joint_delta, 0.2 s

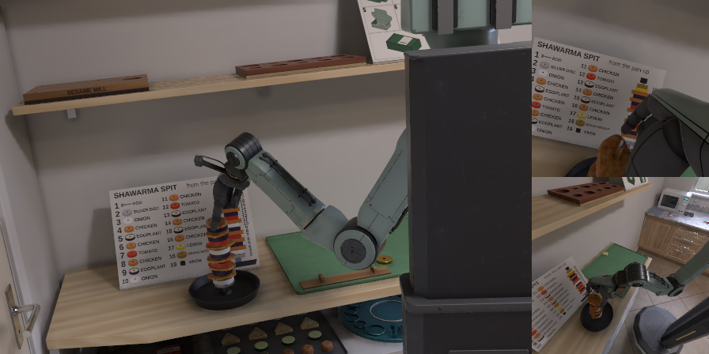R joints -70 25 109 -26 -97 60, 360 563 1112, -1 36 -93, 100 9 3, 57, tips 20 4 149, 19 107 150, 8 53 86, -14 49 76. Torso joints 748. Base. Camera -1034 226 1617, 95 13 -28, 11 -99 -9

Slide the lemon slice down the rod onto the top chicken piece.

R511486529506488489499t500501499i500500500m500500503r500500502 B500500500
